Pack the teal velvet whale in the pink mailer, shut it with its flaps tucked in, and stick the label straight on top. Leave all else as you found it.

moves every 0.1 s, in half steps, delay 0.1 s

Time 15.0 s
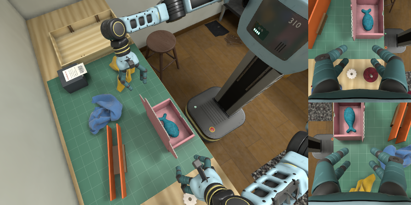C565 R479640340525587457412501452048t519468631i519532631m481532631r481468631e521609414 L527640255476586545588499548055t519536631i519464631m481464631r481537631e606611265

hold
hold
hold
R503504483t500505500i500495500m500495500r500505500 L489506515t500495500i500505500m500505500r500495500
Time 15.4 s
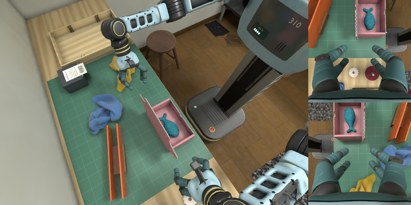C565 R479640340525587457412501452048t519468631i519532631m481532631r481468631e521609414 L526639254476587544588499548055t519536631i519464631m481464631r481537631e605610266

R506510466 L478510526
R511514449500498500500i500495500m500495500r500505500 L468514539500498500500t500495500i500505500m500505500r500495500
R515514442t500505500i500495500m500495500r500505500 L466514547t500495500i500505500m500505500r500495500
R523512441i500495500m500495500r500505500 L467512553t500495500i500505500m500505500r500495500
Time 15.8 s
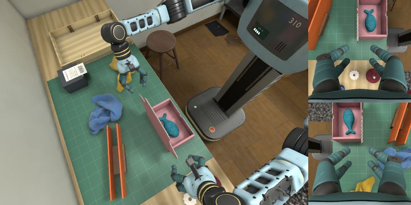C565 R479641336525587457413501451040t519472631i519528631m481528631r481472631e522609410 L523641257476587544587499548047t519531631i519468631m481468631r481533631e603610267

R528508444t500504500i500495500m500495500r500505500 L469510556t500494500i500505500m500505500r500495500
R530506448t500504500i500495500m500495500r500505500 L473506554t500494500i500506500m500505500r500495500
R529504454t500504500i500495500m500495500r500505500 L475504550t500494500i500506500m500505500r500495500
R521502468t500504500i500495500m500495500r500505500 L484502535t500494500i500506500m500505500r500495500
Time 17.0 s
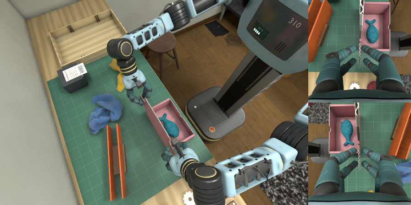C565 R485644322525587457413501451008t519487631i519511631m481511631r481489631e524609401 L515643269476587544587499549007t519510631i519487631m481484631r481516631e599612272

R503498502500502500500t500504500i500495500m500495500r500505500 L503500502500498500500i500506500m500505500r500495500
R505498503500514500500t500504500i500495500m500495500r500501500 L505500503500486500500t500499499i500501499m500505500r500495500
R509498505500528500500t500504501i500501500m500500499r500500499 L510500506500472500500m500505500r500495500
R514498508500542500500t500502499i500496498m500496498r500505498 L513500510500458500500m500501500r500495500
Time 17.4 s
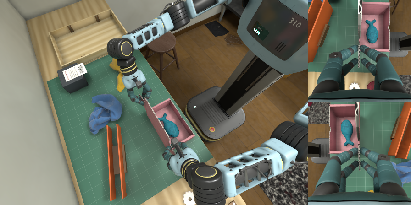C565 R485643322524587456412501453001t519491631i519508632m481508632r481491632e524609402 L515643269475587543586499551000t519507632i519491632m481490631r481511631e599613272

R518500508500552500500t500505497i500491495m500491495r500511495 L516498512500448500500i500502499m500501499e549544484
R519498507500558500500t500507496i500486493m500485493r500514494e505536554 L515498514500442500500t500495498i500507498m500506497r500496498
R520498505500562500500t500508496m500484493e505530547 L514498515500440500500t500492497i500511496m500513495r500492496
R521498503500562500500i500489495r500511495 L513498517502438501500t500490496i500513494m500516493r500490494
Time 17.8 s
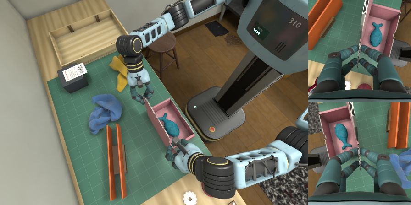C565 R487644323512587452403500477000t519491631i519506630m481508631r481494630e524616410 L517643270465587535570500572000t519508631i519492631m481489632r481506631e607620270

R521498500498562499500m500485493 L511498518502438501500
R522498499498562499500 L510498519502438501500
R520498498498562499500 L508498518500438500500r500492496
R519498495498562499500 L507500520500438500500
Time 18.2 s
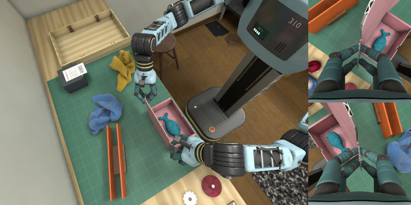C565 R490643323494587451401500512000t518491631i519506631m481509631r481494630e525620415 L518643273455587521541500591000t518507631i519493631m481490631r481505630e613626270

R519498495498562499500 L505500519500438500500
R518498492500562500500 L504500521500438500500
R519498490500562500500 L501498522500438500500
R518498489499562502500 L500498521500438500500
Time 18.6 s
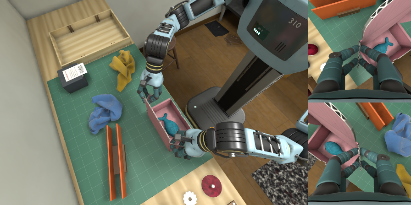C565 R492643322478587456411500545000t518491631i519506631m481509631r481494630e527622415 L519643275451587504508500600000t518507631i519493631m481491631r481505630e615630272

R516500488499562502500 L498500520500438500500
R516500488499562502500 L498500520500438500500
R516500488499560502500e510500455 L497500521499440502500
R520502493493554508500 L503502523497448510500
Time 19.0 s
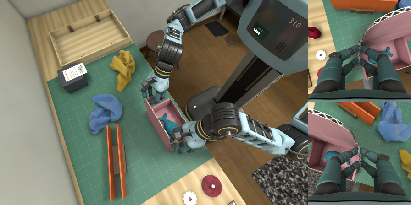C565 R494643321464587466431500573000t518492631i519506631m481508631r481494630e529624409 L519643277452587487473500596000t519507631i519493631m481491631r481505630e612632276

R524506498487544518500 L512506523491458520500
R533514507480528530500 L525514524484472532500
R539520516475514543500 L536520526478486542500e580544498
R542528522473506551500 L540528526474494549500e602544492
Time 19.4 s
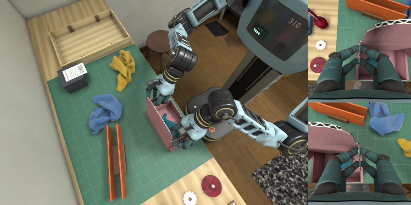C565 R497644320449582472453501588000t518492631i519506631m481508631r481494630e531626407 L520644280450581471449500586000t518506631i519492631m481491631r481505630e612636279

R544534523472502553500e543564569 L541534524472498553500e611540493
R541538521470500552500e561574566 L540538523471500555500e612534498
R539542520469500554500e579580562 L536542521469500554500e608532510
R535544520471500555500e589576559 L533544519469502554500e605536531
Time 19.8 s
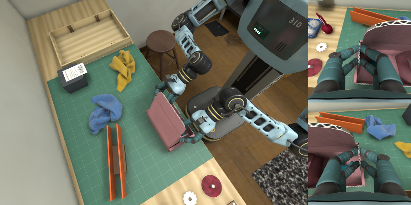C565 R503648324428559462455502589000t518491631i519506631m481508631r481494630e536636418 L526648284431558458447498585000t518507631i519493631m481491631r481505630e630643278

R531546518471500555500e593568552 L529546517470502552500e598542555
R526546515474500552500e589556542 L525546517472500548500e585540568
R522542513478500545500e582546529 L521542515476500541500e568534570
R516532509486500531500e562530517 L515532511484500528500e543522553
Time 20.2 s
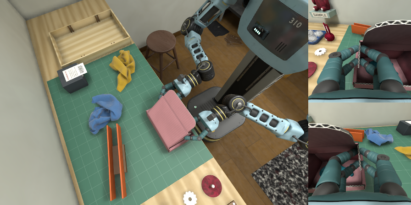C565 R507655326415528455454504589000t518491631i519506631m481508631r481494630e550647427 L530654286417528451448497585000t518507631i519493631m481491631r481505630e646649285

hold
hold
L501504503499500502500
hold
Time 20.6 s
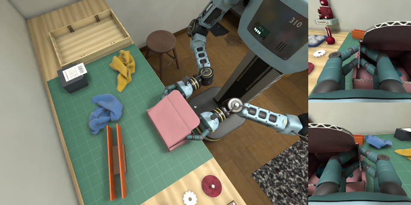C565 R509658327413514454454503589000t518492630i519506631m481508631r481494630e558651429 L532658287415514450449496586000t518506631i519492631m481491631r481505630e651651291

hold
hold
L502500501t500496498i500507497m500507497r500496498
Rm500484493r500510496 L503500502t500501500i500501500m500501500r500501500e506506513
L505498503t500502500i500498500m500498500r500502500e508508521
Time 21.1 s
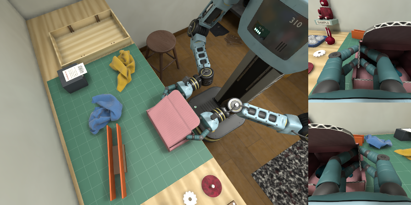C565 R509658327412514454454503589000t518492630i519506631m481508631r481494630e558651429 L532658287415514450449496586000t518506631i519492631m481491631r481506630e651652292

L509498508t500504500i500496500m500496500r500504500e514508527
L527494518t500508499i500493499m500493499r500507500e532508540
L546492529t500507500i500493500m500494499e552508558
L564488537i500497500m500495499r500505501e569506573
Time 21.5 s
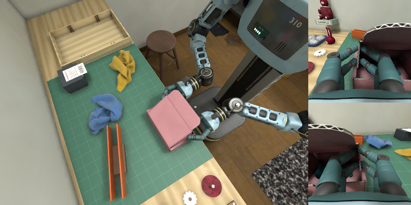C565 R509658327412514454454503589000t518492630i519506631m481508631r481494631e558651429 L533658288415514450449496586006t518511631i519488631m481486632r481509630e654653296

L570486534500500500500m500500499e575500574
L562484504502504497500m500502500e570488543
L549478464507508492500r500501500e559480498
L527456418516518484500r500501500
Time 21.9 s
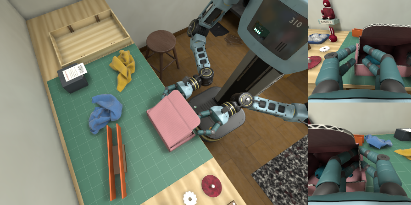C565 R509658327412514454454503589000t518492630i519506631m481508631r481493631e558651429 L543656293414515451450496586014t518515631i519485631m481483631r481514631e665653306

L504432394526528476500
L468406391534538469500
L435396409538544462500
L398406452541542461500
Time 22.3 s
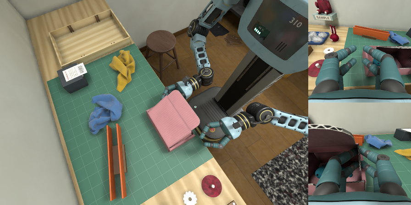C565 R509658327412514454454503589000t518492630i519506631m481508631r481494631e558651429 L545648278411530465460490591014t518515631i519485631m481485631r481515631e668644285

L372426502537538464500
L353458549533534471500e312476469
L347490580527530477500
L353528593520524482500
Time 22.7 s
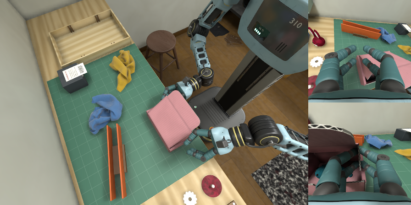C565 R509658327412514454454503589000t518492630i519506631m481508631r481493631e558651429 L526636274415552492477477595014t518515631i519485631m481485631r481515631e644633265

Ri500490496m500484492r500511495 L366560595513516486500
L378584593508512491500
L391596587506508494500
L417596572
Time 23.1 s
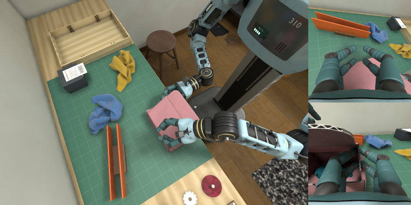C565 R509658327412514454454503589000t518492630i519506631m481508631r481493631e558651429 L503643287420559506485470594014t518515631i519485631m481485631r481515631e620634273

L445592554e457512549
L469586537
L484576528
L493554519
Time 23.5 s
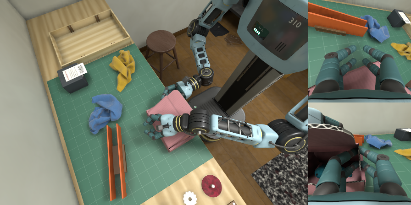C565 R509658327412514454454503589000t518492630i519506631m481508631r481493631e558651429 L492658296421560509486468594014t518515631i519485631m481485631r481515631e611636281

L497530512
L500512507
hold
hold
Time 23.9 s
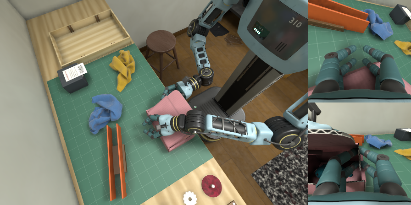C565 R509658327412514454454503589000t518492630i519506631m481508631r481493631e558651429 L490664298421560509487469594014t518515631i519485631m481485631r481515631e610637284

hold
R503498499t500504498i500495498m500491496r500506497 Lm500501500
R504498500t500501500i500499500m500499500r500501500e513506501
R506498501t500498500i500502500m500502500r500498500e520508502
R511498504t500496500i500504500m500504500r500496500e527512504
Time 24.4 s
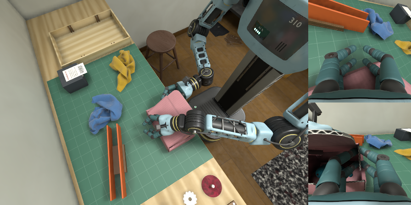C565 R509658327412514454454503589000t518491631i519507632m481509632r481493631e559651429 L490664298421560509487469594014t518515631i519485631m481485631r481515631e610637284

R529494514t500493500i500508499m500507499r500492500e546516513 L501502503502500501500
R548490525t500495500i500508499e568520523
R565488536t500498500i500505500m500504499e579518532
R568488538502500501500i500502500m500501500e566512534 Lm500500501
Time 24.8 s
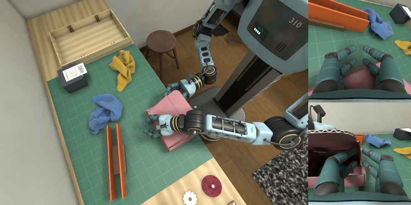C565 R514657329413514453453503588013t518485631i519514631m481515631r481486631e565653431 L490664298421560509487468594014t518515631i519485631m481485631r481515631e610637284

R559484530511494504500
R544480519524488507500
R541470513542482511500
R543462509557476513500
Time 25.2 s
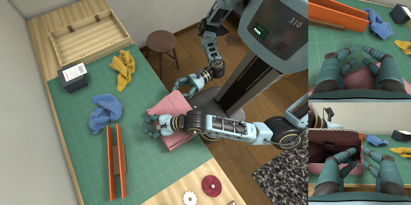C565 R523655334414516451450495586013t518485631i519515631m481516631r481485631e573655436 L490664298421560509487468594014t518515631i519485631m481485632r481515631e610637284

R549456508569470517500e470490508 Lm500501499
R546454504573468517500e462490494
R540454495578466518500e455492474
R530456488578466518500e451496453
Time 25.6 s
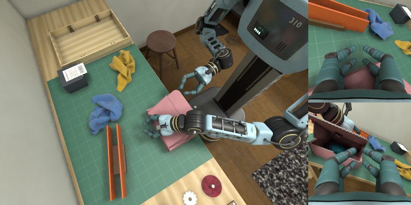C565 R531648335420528447440461569013t518485631i519515631m481516631r481485631e570653438 L490665298421560509487468594014t518515631i519485631m481485631r481515631e610637284

R518458478578464518500e447496432
R508460470578464518500e444492414
R502460464578464518500e444484402
R500460461578466518500e444474393
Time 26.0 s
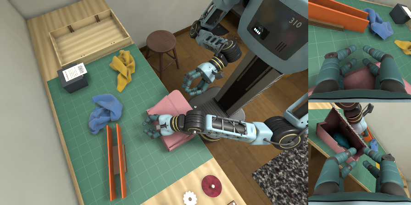C565 R534642331427544448435431533013t518485631i519515631m481516631r481485631e562652429 L490665298421560509487468594014t518515631i519485631m481486631r481515631e610638284

R500462461576466517500e445466392 Lm500499500
R499462462573468517500
R500468468564472514500
R498474476550478510500
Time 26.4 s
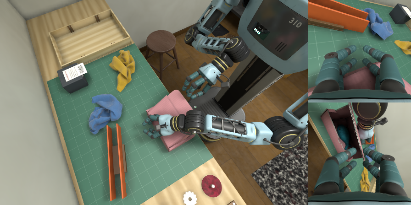C565 R533636325431557456441420489013t518485631i519515631m481516631r481485631e553648412 L490665298421560509487468594014t518515631i519485631m481485631r481515631e610637284

R499484486531486506500
hold
hold
R502498501
